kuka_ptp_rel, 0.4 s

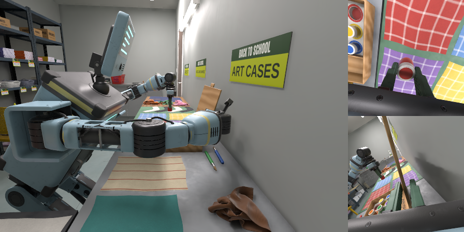R joints 126 14 -92 56 0 46 -74, 670 92 202, 3 100 -4, 96 -4 -27, 17. L joints 153 83 -95 97 97 -113 22, 430 529 154, 0 0 -100, -10 100 0, 34. Torso joints 274. Base. Camera 502 -790 398, -3 97 -23, 100 3 2

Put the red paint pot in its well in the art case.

R: PTP_REL {A1 -0.08, A2 5.24, A3 0.53, A4 3.69, A5 -0.74, A6 1.55, A7 0.41}
R: GRIP(30.4)
L: GRIP(30.7)
